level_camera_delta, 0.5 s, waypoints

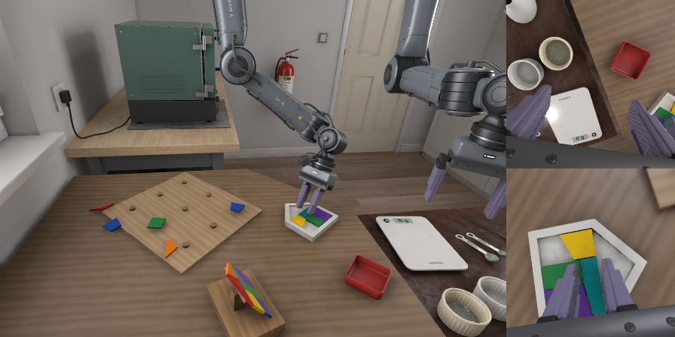R 175 516 708, -31 89 -33, -72 1 70, 30. L 410 315 464, -7 100 -3, -92 -5 40, 94. Base. Camera 555, 2 48 88, 100 -4 0

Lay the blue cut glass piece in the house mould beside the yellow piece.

R316473473514504489518 L499500500 B500500500
